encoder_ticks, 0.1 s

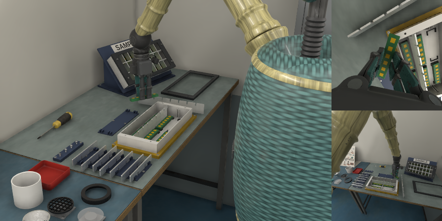R joints 145 25 -28 104 -5 -38 -70, 593 -618 91, -6 3 -100, -61 79 6, 24. Torso joints 593. Base. Camera 185 1008 790, 17 -89 -42, -98 -20 2
3698,2335,1731,3235,1988,1621,1252,24,593,0,0,2048

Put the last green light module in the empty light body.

3738,2332,1735,3318,1905,1614,1155,15,593,0,0,2048
